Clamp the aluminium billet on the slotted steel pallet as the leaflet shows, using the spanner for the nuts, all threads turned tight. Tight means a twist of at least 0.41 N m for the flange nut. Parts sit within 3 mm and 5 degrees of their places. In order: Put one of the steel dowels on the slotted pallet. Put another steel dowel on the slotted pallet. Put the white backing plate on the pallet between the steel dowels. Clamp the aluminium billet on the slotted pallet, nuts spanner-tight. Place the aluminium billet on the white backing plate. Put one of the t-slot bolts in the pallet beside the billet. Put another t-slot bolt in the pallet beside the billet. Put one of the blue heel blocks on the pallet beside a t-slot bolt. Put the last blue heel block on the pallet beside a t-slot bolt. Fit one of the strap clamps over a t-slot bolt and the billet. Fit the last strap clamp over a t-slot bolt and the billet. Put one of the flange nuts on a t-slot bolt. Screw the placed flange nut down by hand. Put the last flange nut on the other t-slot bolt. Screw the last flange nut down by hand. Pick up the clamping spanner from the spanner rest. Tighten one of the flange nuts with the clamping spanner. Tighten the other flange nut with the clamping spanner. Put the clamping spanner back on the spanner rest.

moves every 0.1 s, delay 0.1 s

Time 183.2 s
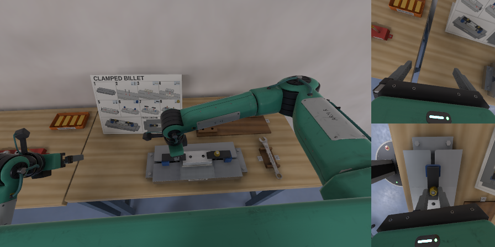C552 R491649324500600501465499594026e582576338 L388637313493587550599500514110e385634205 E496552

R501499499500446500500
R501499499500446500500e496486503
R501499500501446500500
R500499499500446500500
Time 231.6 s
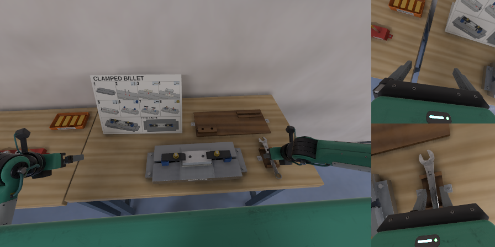C552 R598668335495594535600502507034e660561268 L388637313493587550599500514110e384634205 E496552

hold
R500498499
R500490499
R500480499500500500504
R499473497
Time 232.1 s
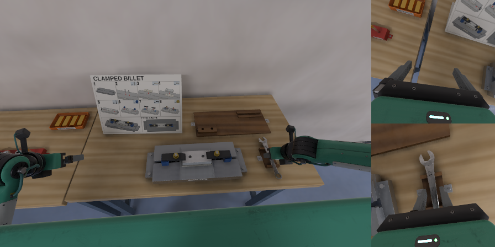C552 R598665335495594535600502507036e661560266 L388637313493587550599500514110e384634205 E496552

R499469495500501500516
R500463492
R501458489500500500511
R501460489
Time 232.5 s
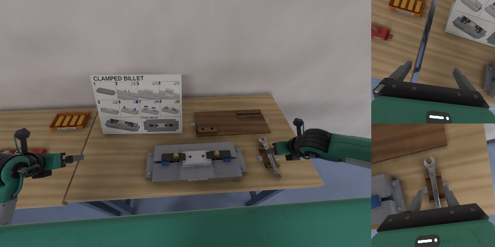C552 R598652333496594535600502506054e663558258 L388637313493587550599500514110e384634205 E496552

R500467490500500500504
R500477493
R500486496
R500493498
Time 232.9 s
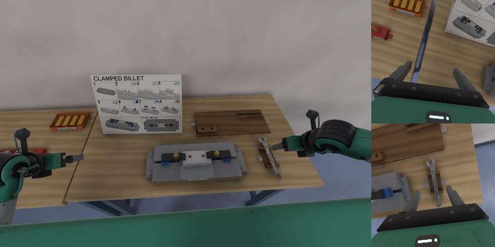C552 R599638329496593535600502506070e664556248 L388637313493587550599500514110e384634206 E496552

hold
hold
hold
hold
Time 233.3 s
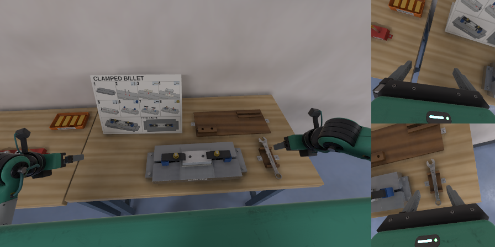C552 R599636329496594535600502506070e664556246 L388637313493587550599500514110e384634206 E496552

hold
hold
hold
hold
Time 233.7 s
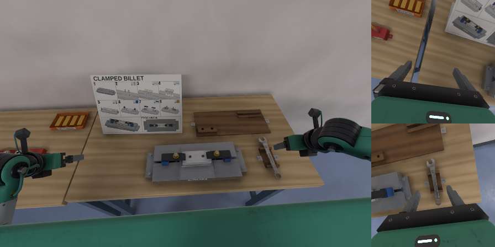C552 R599637329496594535600502506070e664556246 L388637313493587550599500514110e384634206 E496552

hold
hold
hold
hold
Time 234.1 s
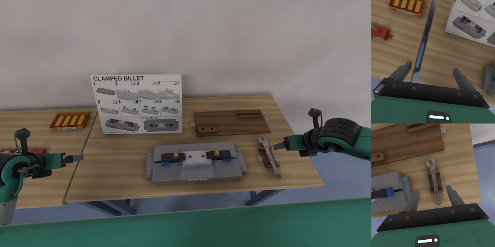C552 R599637329496594535600502506070e664556246 L388637313493587550599500514110e384634206 E496552

done
